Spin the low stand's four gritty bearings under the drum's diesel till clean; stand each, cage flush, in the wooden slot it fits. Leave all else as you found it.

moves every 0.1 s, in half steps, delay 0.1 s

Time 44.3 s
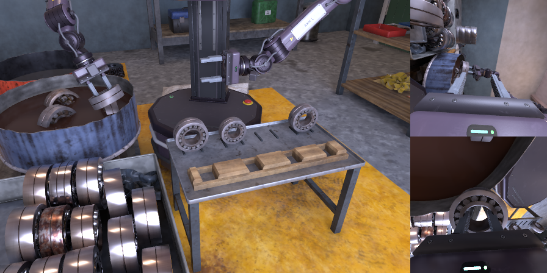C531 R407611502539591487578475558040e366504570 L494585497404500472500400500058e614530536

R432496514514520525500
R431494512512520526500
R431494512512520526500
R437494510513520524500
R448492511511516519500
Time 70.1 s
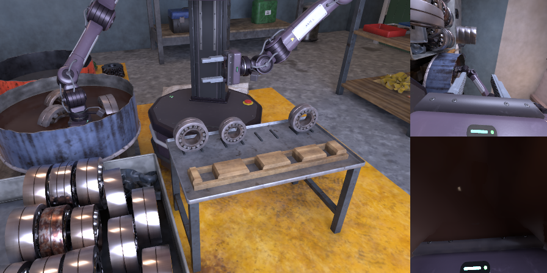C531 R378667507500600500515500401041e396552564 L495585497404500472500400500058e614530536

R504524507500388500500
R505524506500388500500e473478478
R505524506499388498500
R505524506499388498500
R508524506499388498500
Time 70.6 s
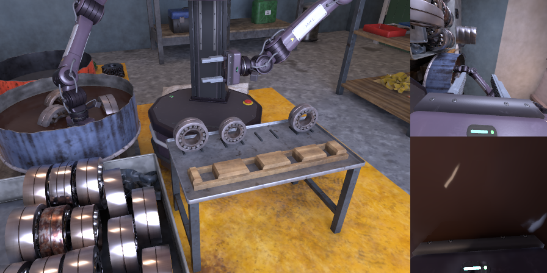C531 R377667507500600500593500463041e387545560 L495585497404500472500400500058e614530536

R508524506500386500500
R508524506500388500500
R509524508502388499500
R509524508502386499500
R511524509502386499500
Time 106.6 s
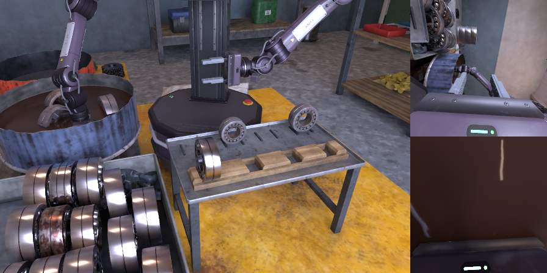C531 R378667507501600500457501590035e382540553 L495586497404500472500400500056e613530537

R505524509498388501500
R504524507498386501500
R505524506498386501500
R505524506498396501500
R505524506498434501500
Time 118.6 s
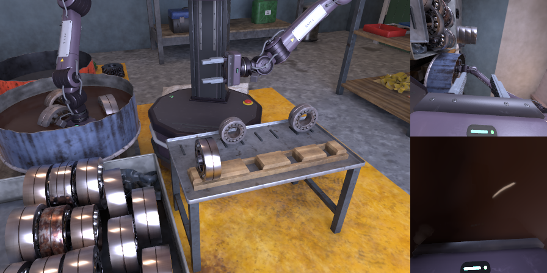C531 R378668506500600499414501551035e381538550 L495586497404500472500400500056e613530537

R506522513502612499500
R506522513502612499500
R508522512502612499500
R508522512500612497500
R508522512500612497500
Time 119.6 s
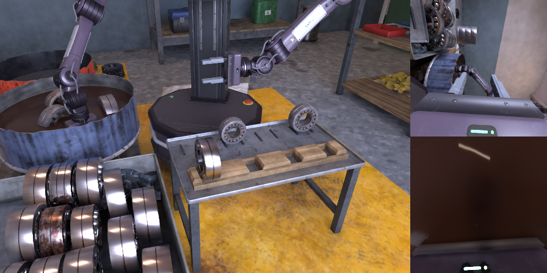C531 R378668507499600500587500550035e391548561 L495586497404500472500400500056e613530537

R505520509499612498500
R505520509499612498500
R505520509499614498500
R504520507499614498500
R502520509497612500500
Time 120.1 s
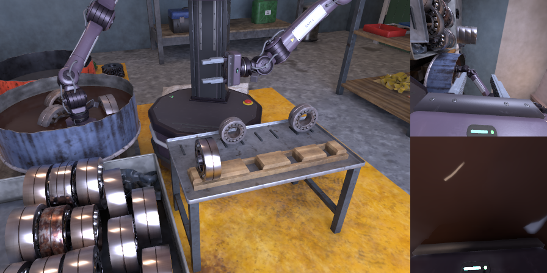C531 R378668507500600501586500450035e400555565 L495586497404500472500400500056e613530537

R502520509497612500500
R504520510500612500500
R505520509500612500500
R505520512500598500500
R505520512500520500500e505502506
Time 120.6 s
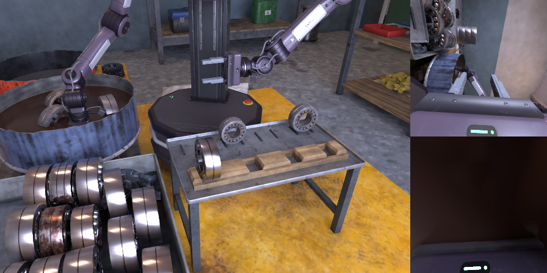C531 R378668507500600500502500400035e414561566 L495586497404500472500400500056e613530537

R505520512500436500500
R505520512498398501500
R506520510498390501500
R506520510499388498500
R505520509499388498500
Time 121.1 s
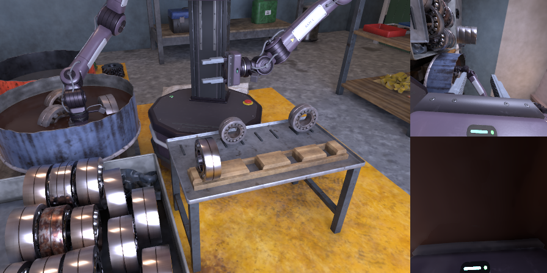C531 R378668507500600500561500421034e402556566 L495586497404500472500400500056e613530537

R507520508499386498500
R507520508499386498500
R509520508500388500500
R509520508500388500500
R508520509500388500500
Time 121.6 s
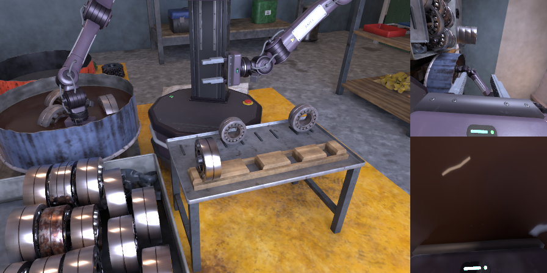C531 R377668507500600500599500513034e392549562 L495586497404500472500400500056e613530537

R508520509500388500500
R508520509500386500500
R509520511500386500500
R509520511500388500500
R509520511500388500500
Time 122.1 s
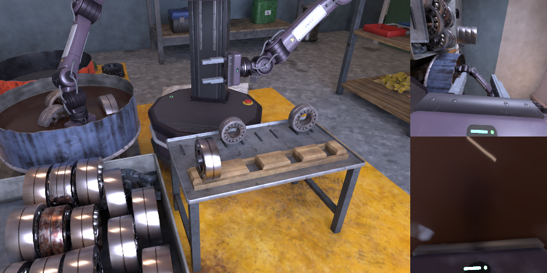C531 R377668507500600500538500592034e385543556 L495586497404500472500400500056e613530537

R510520512500386500500
R509520513500388500500
R509520513500388500500
R509520513500386500500
R507520515500386500500
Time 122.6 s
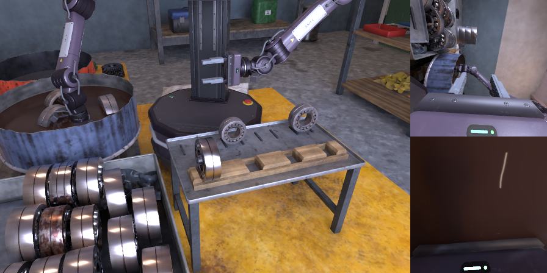C531 R377668506500600500439501580034e382539550 L495586497404500472500400500056e613530537

R509520516500388500500
R507520518500388500500
R507520518500394500500
R504520517500434500500
R504520517500476500500
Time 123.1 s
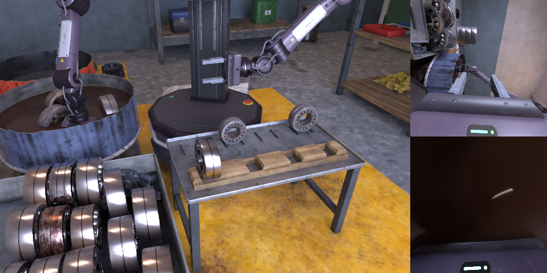C531 R378668506501600500400501494034e380535545 L495586497404500472500400500056e613530537

hold
hold
R504520517500544500500
R504520517500592500500
R503520516502610499500
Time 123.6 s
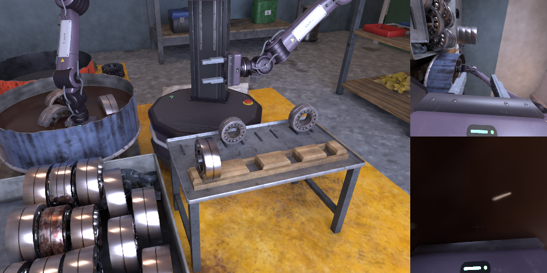C531 R378668506500600499401501513035e380536548 L495586497404500472500400500056e613530537

R505520515502610499500
R505520515502610499500
R506520513502612499500
R506520513502612499500
R508520512500612497500
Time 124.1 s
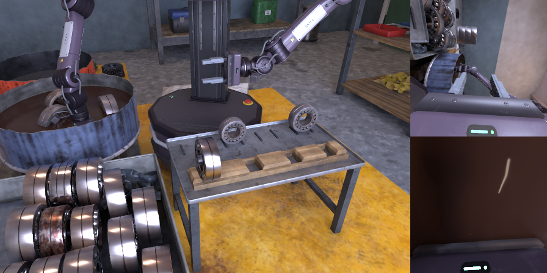C531 R378668507500600499460500592035e383541554 L495586497404500472500400500056e613530537

R508520512500612497500
R506520510500612497500
R508520509500612497500
R508520509500612497500
R507520508499612498500
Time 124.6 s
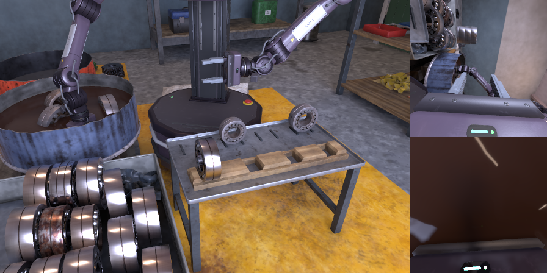C531 R378668507499600500551500586035e386545558 L495586497404500472500400500056e613530537

R507520508499612498500
R504520507499612498500
R504520507499612498500
R504520507499612498500
R504520507499614498500
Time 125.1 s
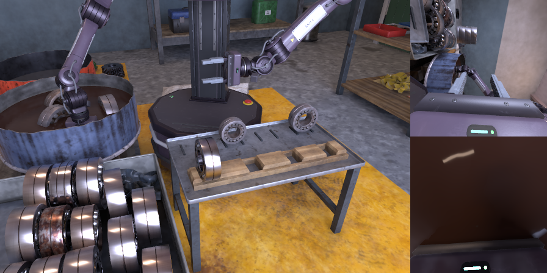C531 R378668507500600501599500490035e396552564 L495586497404500472500400500056e613530537

R504520507497614500500
R502520509497612500500
R502520509498612501500
R502520509500612500500
R504520510500612500500e551522506
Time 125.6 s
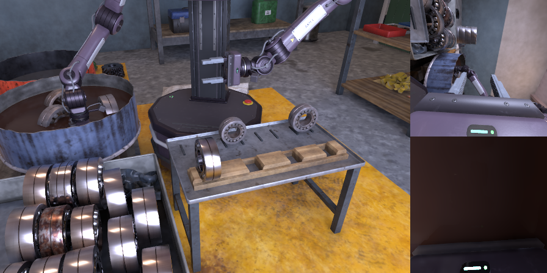C531 R378668507500600500541500409035e408559567 L495586497404500472500400500056e613530537

R504520510500598500500e545518506
R505520512500522500500e511504506
R505520512498440501500e471486506
R505520512498400501500
R505520512498392501500
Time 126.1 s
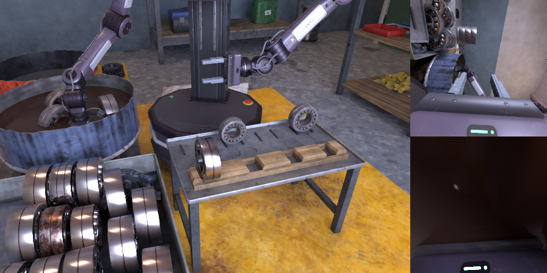C531 R378668507500600500524500403035e407558566 L495586497404500472500400500056e613530537

R504520510500390500500
R505520509500390500500
R507520508499390498500
R507520508499390498500
R508520509499390498500
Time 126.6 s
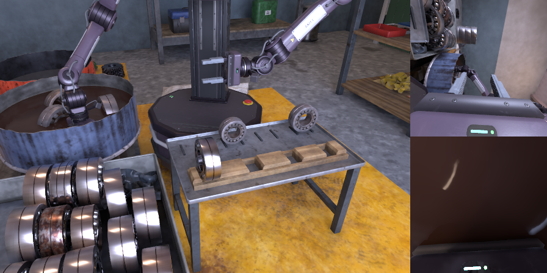C531 R377668507500600500595500469034e395551564 L495586497404500472500400500056e613530537

R509516508500398500500
R509496508500436500500
R508470509500476500500
R502428506
R497394497
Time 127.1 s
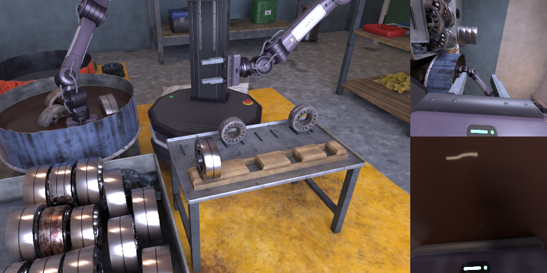C531 R379665508501600501596499528034e388545567 L495586496404500472500400500056e613530537

R497384497
R499384498
R497382500
R499380498
R499384498e458426513
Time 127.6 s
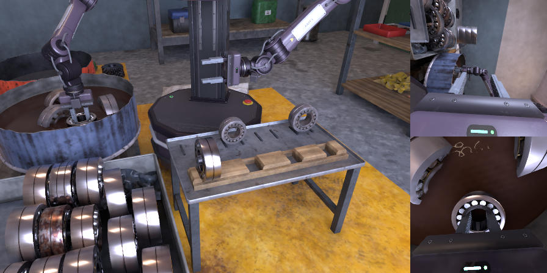C531 R378635509500600500596500528034e378530575 L495586497404500472500400500056e613530537

R499394498
R500418500
R502442499
R500464500
R499478498
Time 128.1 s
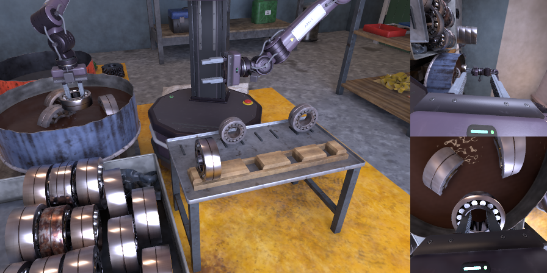C531 R378616509500600500596499528034e372519576 L495586497404500472500400500056e613530537

hold
hold
hold
hold
hold
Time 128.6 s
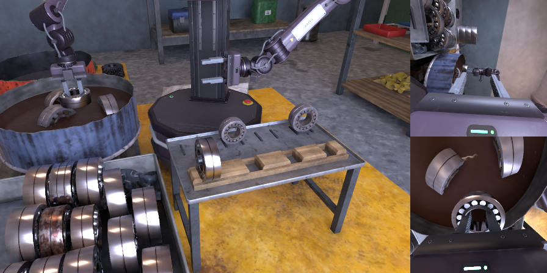C531 R378614508500600500596500528034e372518576 L495586497404500472500400500056e613530537

hold
hold
hold
hold
hold
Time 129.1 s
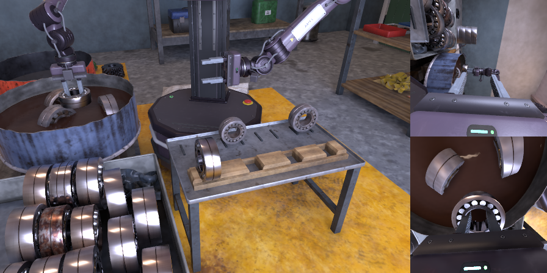C531 R378615508500600500596500528035e372518576 L495586497404500472500400500056e613530537

hold
hold
hold
hold
hold
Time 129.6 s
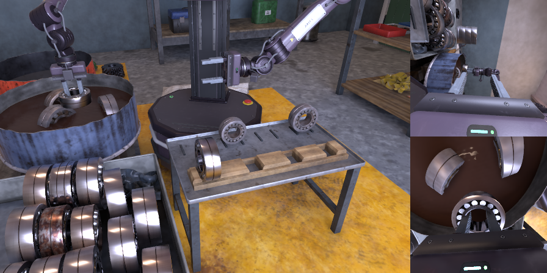C531 R378615508500600500596500528035e372518576 L495586497404500472500400500056e613530537

hold
hold
hold
hold
hold
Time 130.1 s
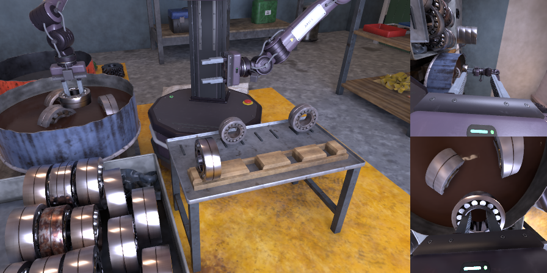C531 R378615508500600500596500528035e372518576 L495586497404500472500400500056e613530537

hold
hold
hold
hold
hold
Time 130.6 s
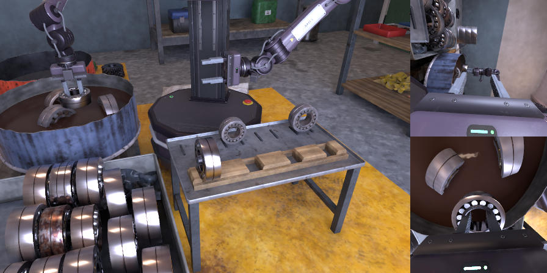C531 R378615508500600500596500528035e372518576 L495586497404500472500400500056e613530537

hold
hold
hold
hold
hold
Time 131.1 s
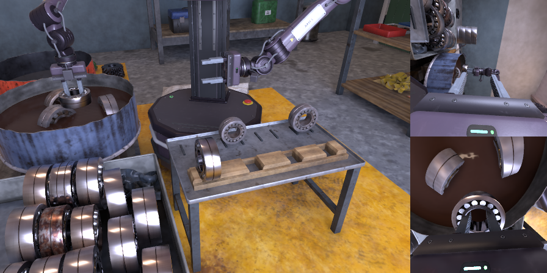C531 R378615508500600500596500528035e372518576 L495586497404500472500400500056e613530537

hold
hold
hold
hold
hold
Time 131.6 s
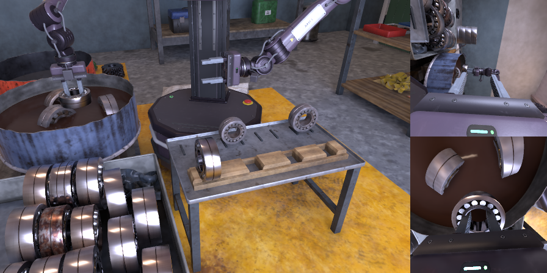C531 R378615508500600500596500528035e372518576 L495586497404500472500400500056e613530537

R516488497495494494500
R533486492492490488500
R549484489490486482500
R559484486486482478500
R569484488485478473500
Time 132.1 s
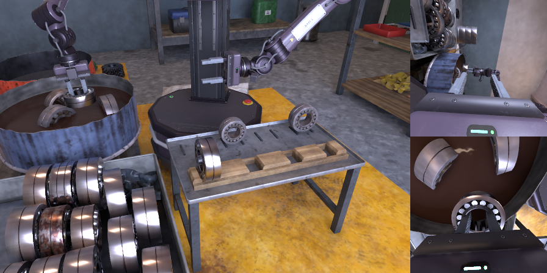C531 R386614507511599495593491536035e372517579 L495586497404500472500400500056e613530537

R572482488485478473500
R570482487483478475500
R572482488485478473500
R570482487484480472500
R572482488484480472500
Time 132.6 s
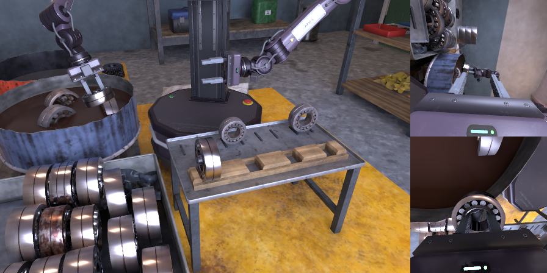C531 R406611503537592487579476557035e374521581 L495586497404500472500400500056e613530537

R570482489485478473500
R570480489485478473500
R569480491484478472500
R569482491485478471500
R569482491485478471500
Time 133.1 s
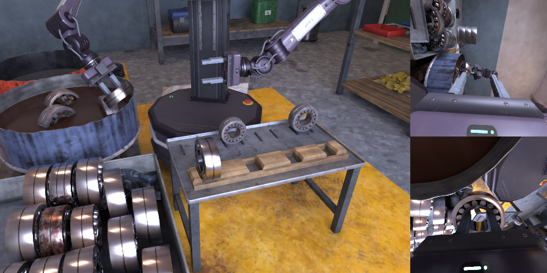C531 R425609501562577485558468575034e377528578 L495586497404500472500400500056e613530537

R569480491484480472500
R569480493484480472500
R567480492484478472500
R567480492485478471500
R569480493485478471500
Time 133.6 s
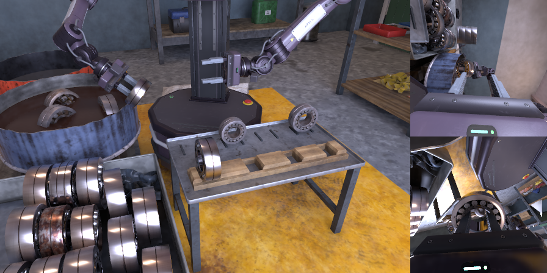C531 R442606498580559489535468588034e381536573 L495586497404500472500400500056e613530537

R567480495485478471500e511522458
R566480493485478471500e505514451 L501502502
R564480495485480471500e507514447
R564480495485480471500e512514444
R565480496485478471500e513510436
